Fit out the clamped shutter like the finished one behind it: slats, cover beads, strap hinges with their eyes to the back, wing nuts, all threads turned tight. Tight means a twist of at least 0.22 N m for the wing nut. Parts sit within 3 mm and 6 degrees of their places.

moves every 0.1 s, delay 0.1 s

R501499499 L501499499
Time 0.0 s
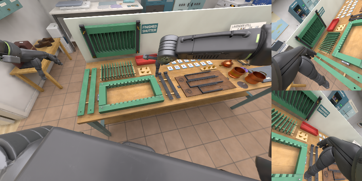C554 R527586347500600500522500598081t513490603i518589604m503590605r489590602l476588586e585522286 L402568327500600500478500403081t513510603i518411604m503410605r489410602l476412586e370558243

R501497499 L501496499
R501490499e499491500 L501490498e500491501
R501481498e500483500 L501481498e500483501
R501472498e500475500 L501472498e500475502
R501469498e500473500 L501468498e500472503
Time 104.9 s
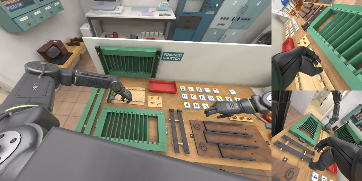C554 R596612289500600500403500526041t513513604i520566605m505566605r492534556l482533550e625549215 L475649332478598501403478508014t513474605i520448606m506448606r492466556l482467550e406562311

L448499547500501489500e482509484
L448499547500501489500e490511489
L449500547499500488500e498514494
L455506541500500490500
L466518531500500492500
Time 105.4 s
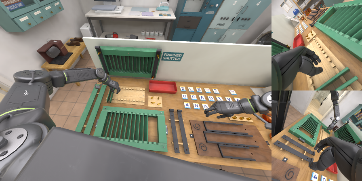C554 R596612289500600500403500526041t513513604i520566605m505566605r492534556l482533550e625549215 L453649353495600499401495509014t513474605i520448606m506448606r492466556l482467550e398566304

L478526519
L490529509500501498500
L497523502
L500514499
hold
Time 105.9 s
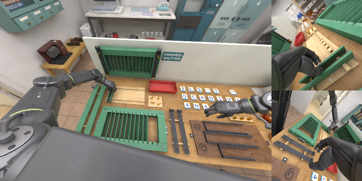C554 R596612289500600500403500526041t513513604i520566605m505566605r492534556l482533550e625549214 L445659360501600499400501510014t513474605i520448606m506448606r492466556l482467550e405576306

hold
hold
Lt500496500i500504500m500504500
Lt500494500i500506500m500506500
Lt500494500i500506500
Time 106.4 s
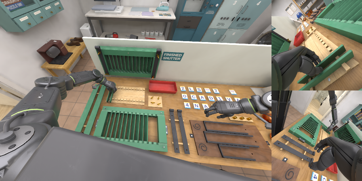C554 R596612289500600500403500526041t513513604i520566605m505566605r492534556l482533550e625549215 L446660360501600499400501510011t513473605i520449606m506449606r492466556l482467550e406577306

L500499499t500494500i500507500m500506500
Lt500498499i500504499m499502499
Lt500493497i499504498m499503498r500500499
L499498499t501488495i498505497m499505497r500500497l500500498
L499486499t502484494i498504497m500505497
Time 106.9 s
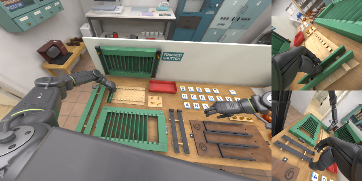C554 R596612289500600500403500526041t513513604i520566605m505566605r492534556l482533550e625549215 L446660360501600499400501510004t513471605i520455606m505454605r492466555l482467550e406577306

L501472498t502485495m500504498l501500498
L509461492501500502500i499505497r500500498l501499498e480472496
L519458483501500503500t501488496r500500498e479468496
L532469471500500506500
L543484461500499508500i498507497m499506497r500500498l500500498
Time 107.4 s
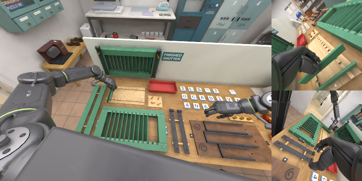C554 R596612289500600500403500526041t513513604i520566605m505566605r492534556l482533550e625549215 L450648357498600501400498509003t513468604i520453606m505453605r492466552l483466547e400569304

L551495455500499509500
L553498453500500509500
L554499453500500509500r499500498l500500498e520488518
L553499453500500509500e528489522
L553499453500500509500e534490524
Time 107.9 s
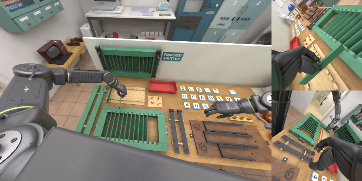C554 R596612289500600500403500526041t513513604i520566605m505566605r492534556l482533550e625549215 L471645338483599501402483509002t513468604i520453606m505453605r492466549l482466544e400562307

L552499453500499509500m500505498r500499499l500499499
L552499454500499510500
L552500454500499510500
L552500454501500510500
L552500453501499509500
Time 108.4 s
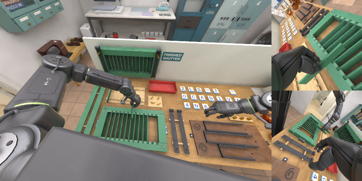C554 R595612289500600500403500526041t513513604i520566605m505566605r492534556l482533550e624549215 L494645318469595501405469509003t513468604i520453605m505453605r492465548l482465543e418560318

L553499453501499509500r500499499e567509511
L553499453500499509500
L552499454500500509500
L551500453500500509500
L551501454501500509500
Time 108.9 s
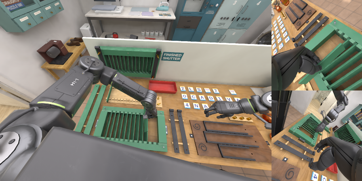C554 R595612289500600500403500526041t513513604i520566605m505566605r492534556l482533550e624549215 L516645298455589502411455508003t513468604i520453605m505453605r492465547l482465543e447565322

L547504457501500509500
L529513469e539529480
L508522484e511532485
L496520495500500500500e496525492
hold
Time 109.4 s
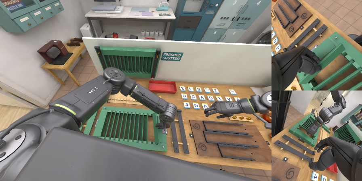C554 R595612289500600500403500526041t513513604i520566605m505566605r492534556l482533550e623549215 L530650285446584502416446507002t513468604i520453605m505453605r492465547l482465543e469574315

hold
hold
hold
L497502499501502501500
L494504500502504501500
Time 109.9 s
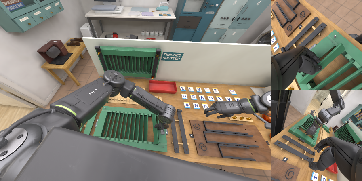C554 R595612289500600500403500526041t513513604i520566605m505566605r492534556l482533550e624549215 L529652285446584503416446508002t513468604i520453605m505453605r492465547l482465543e469577314

L494505500502504501500
L496504500
L498503500501502500500t500489496r500499500
L500502501502502500500e500506497
L501503500e500510495
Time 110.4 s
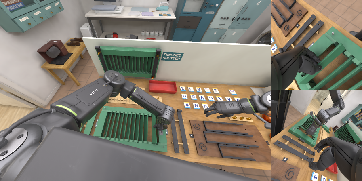C554 R595612289500600500403500526041t513513604i520566605m505566605r492534556l482533550e624549215 L528654285445583507417445510002t512468604i519453605m505453605r492464547l482465543e469577314

L501504499502501500500e499513494
L498506498e498509496
L495506499501500499500
L492506500500500494500
L491505500499500488500
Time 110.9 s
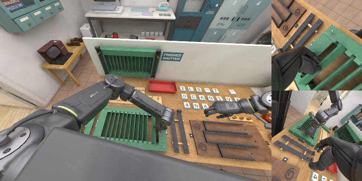C554 R595612289500600500403500526041t513513604i520566605m505566605r492534556l482533550e624549215 L528656285446584509417445510002t512469604i519453605m505454605r492464547l482465543e468581312

L490506501499500484500
L490507501498500483500
L491507501498500484500
L491506501498500485500
L493506501499500490500
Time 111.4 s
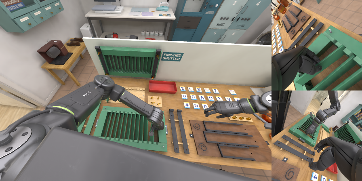C554 R595612290500600500403500526041t513513604i520566605m505566605r492534556l482533550e624549216 L526659286466594507407465511002t512469604i519454605m505454605r492464547l482465543e456584314

hold
hold
L497503500
hold
L498502500500500501500
L501499500501500506500
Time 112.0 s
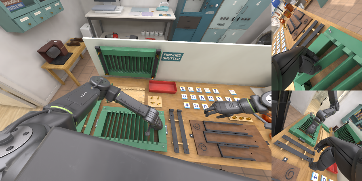C554 R595612290500600500403500526041t513513604i520566605m505566605r492534556l482533550e624549215 L525659286472596507405472511002t512468604i519453605m505453605r492464547l482465543e450585314

L505494500501500513500
L509490499502500518500
L512486499502500519500
L511483498500499516500
L508483497499499512500
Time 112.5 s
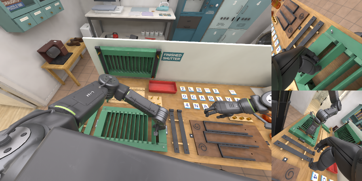C554 R595612289500600500403500526041t513513604i520566605m505566605r492534556l482533550e624549215 L528656285453588509413452510003t512468604i519453605m505453606r492464547l482465543e461582314

L504488498499499507500
L500494498
L499498499
hold
hold
hold
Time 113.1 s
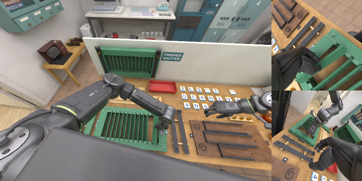C554 R595612289500600500403500526041t513513604i520566605m505566605r492534556l482533550e624549215 L529652285446584507417445510003t512468604i519454605m505453606r492464547l482465543e468580313

hold
L498500499
hold
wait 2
L498500500498497497500
L496501501496494495500e487501504
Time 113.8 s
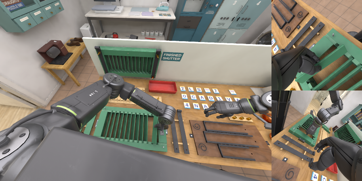C554 R595612289500600500403500526041t513513604i520566605m505566605r492534556l482533550e624549215 L529652285446584507417445510003t512468604i519454605m505453606r492464547l482465543e468580313

L495502502494491493500
L495502502494491492500
L497501501496494494500
hold
hold
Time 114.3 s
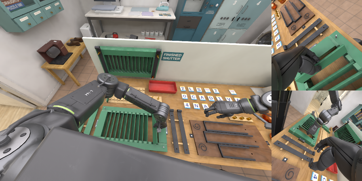C554 R595612289500600500403500526041t513513604i520566605m505566605r492534556l482533550e624549215 L528653285454588495411454505003t512468604i519454605m505453606r492464547l482465543e461581314

Lm500507497
hold
L498500499
L497502499
L496504498501500499500
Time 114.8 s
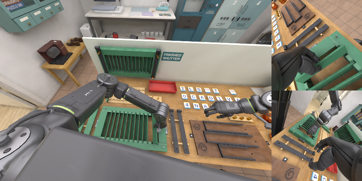C554 R595612289500600500403500526041t513513604i520566605m505566605r492534556l482533550e624549215 L528653285454589495411454504002t512469604i519454605m506453606r492464547l482465543e460581314

L496505499
L497505499
L499504500501501500500
L500503501502501500500
L501503500
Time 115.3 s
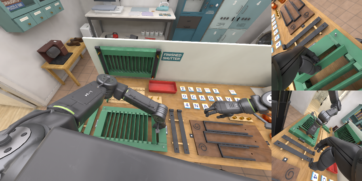C554 R595612289500600500403500526041t513513604i520566605m505566605r492534556l482533550e624549215 L527655285454589497411454504002t512469604i519454605m506453606r492464547l482465543e460582314

L501504499502501500500
L499505499
L495506499501500499500
L492506499500500494500
L490506500499500488500
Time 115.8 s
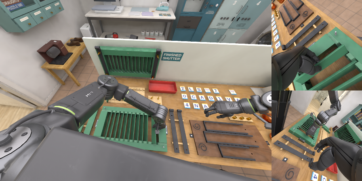C554 R595612289500600500403500526041t513513604i520566605m505566605r492534556l482533550e624549215 L527657286455589499411455504002t512469604i519454605m506454605r492464547l482465543e460583314

L490506500498500484500t502488496m499505497
L491506500498500483500
L492505500499500484500
L493504500499500485500
L495503499499500490500
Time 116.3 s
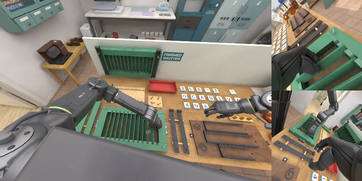C554 R595612289500600500403500526041t513513604i520566605m505566605r492534556l482533550e624549215 L525660286476597497403476505003t512469604i519454605m505454605r492464547l482465543e448587313

hold
hold
hold
Lt502491497i500504498m500505497
Lt501497499i500501499m500502499
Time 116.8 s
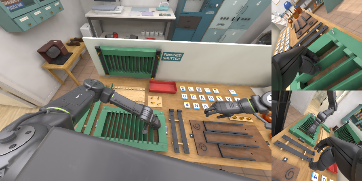C554 R595612289500600500403500526041t513513604i520566605m505566605r492534556l482533550e624549215 L524660286482598496402482505003t512469604i519454605m505453606r492464547l482465543e442588312

Lt500501500i500499500m500499500
Lt500501500m500499500
Lt500502500i499498500m500498500
Lt500502500i500498500m500498500
Lt500503500i500497500m500497500
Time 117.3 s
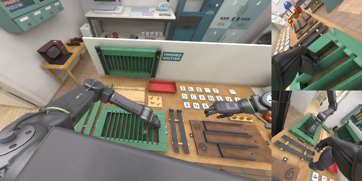C554 R595612289500600500403500526041t513513604i520566605m505566605r492534556l482533550e624549215 L524661286482598496402482505008t512472604i519452605m505451606r492464547l482465543e442588312

hold
Lt500501500i500498500m500497500r500500501l500500501
Lt501500500r500502503l500501503
L500497499r500503504
L507488499r500502505l500501505
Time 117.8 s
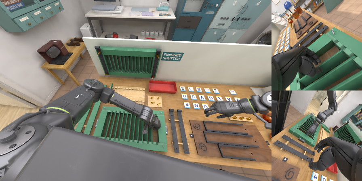C554 R595612289500600500403500526041t513513604i520566605m505566605r492534556l482533550e624549215 L524661286482598496402482505013t512474604i519449605m505448606r492465549l482466545e442588312

L513477499
L509470505500500499500r500499503e507482510
L496470513r500500502l501501502
L476479525500501498500r500500502l500500501
L459490535501501497500
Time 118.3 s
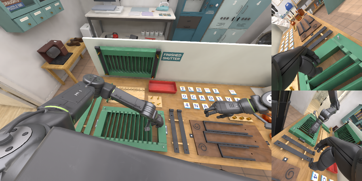C554 R595612289500600500403500526041t513513604i520566605m505566605r492534556l482533550e624549215 L526651288483598496402483505013t512474604i519448605m505447606r492466554l482467549e443583315

L448497542501501497500l500500501
L445499543501500497500
L445499543500500497500
L446499543500500497500e454471494
L446500543501501497500
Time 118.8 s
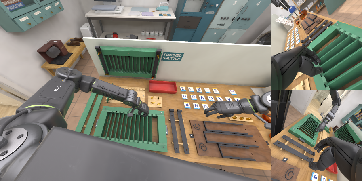C554 R595612289500600500403500526041t513513604i520566605m505566605r492534556l482533550e625549215 L505649306488599497401488506013t512474604i519448605m505447606r492466555l482467550e422574315

L446500544501501497500
L445500543501501497500
L445499543501501497500
L445500543501501497500
L446499543501501497500
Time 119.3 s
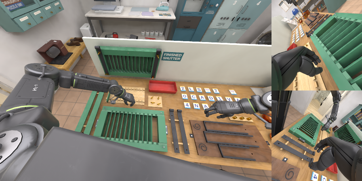C554 R595612289500600500403500526041t513513604i520566605m505566605r492534556l482533550e625549215 L482649326493600498401493507013t512474604i519448605m505447606r492466555l482467550e405564310

L446500543501501497500
L446499543501501497500
L446500543501501497500e492505491
L446499543501501497500e497505495
L446499543501501497500e503507500
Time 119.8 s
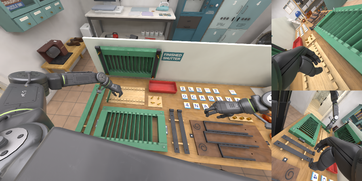C554 R596612289500600500403500526041t513513604i520566605m505566605r492534556l482533550e625550215 L458649345497600499400498508013t512474604i519448605m505447606r492466555l482467550e396566302

L448502541501501497500e509510504
L458512533
L470523523501500499500
L484529512
L494528504
